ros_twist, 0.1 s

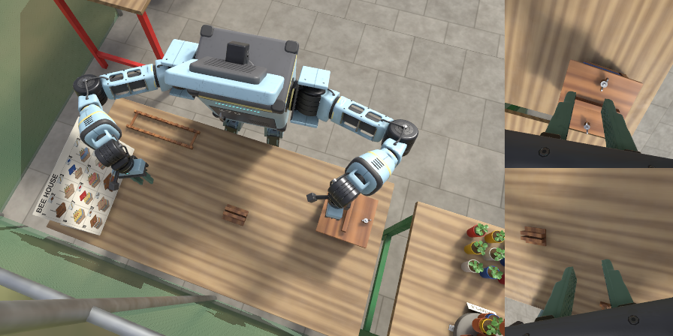R 457 -277 295, 8 29 -95, 23 -94 -27, 34. L 403 400 324, 1 -1 -100, -100 1 -1, 34. Base. Camera 732 245 1540, -32 -11 -94, -25 97 -3

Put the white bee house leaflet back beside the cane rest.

right_twist: {linear: {x: 0.000, y: 0.000, z: 0.000}, angular: {x: 0.00, y: 0.00, z: 0.00}}
right_gripper: {position: 0.034}
left_twist: {linear: {x: 0.000, y: 0.000, z: 0.000}, angular: {x: 0.00, y: 0.00, z: 0.00}}
left_gripper: {position: 0.034}
cmd_vel: {linear: {x: -0.025, y: -0.135}, angular: {z: -0.13}}
